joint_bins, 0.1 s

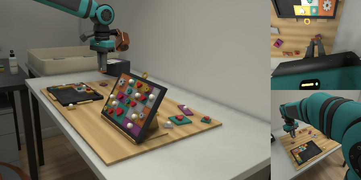R joints 12 -1 109 1 71 -15, 623 -121 101, 1 1 -100, -4 100 1, 13. Camera -31 -959 354, 68 66 -32, 70 -71 3

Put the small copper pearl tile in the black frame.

133 122 134 129 129 130 0
